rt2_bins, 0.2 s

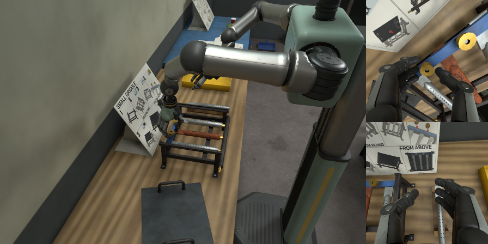R 514 -251 194, 63 2 -77, 4 -100 1, 34, tips 0 -27 145, 23 25 147, 0 25 147, -23 25 147. L 567 46 111, 0 0 -100, -70 -72 0, 33, tips 0 26 145, 23 -24 146, 0 -25 146, -23 -25 147. Base. Camera 286 985 933, 18 -76 -62, -97 -23 -1

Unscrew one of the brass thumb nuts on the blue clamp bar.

0 128 128 128 128 128 128 185 128 128 128 128 128 128 128 128 128 128 128 128 128 128 128 128 128 128 207 128 125 128 128 131 128 128 131 128 128 130 128 128 128 128
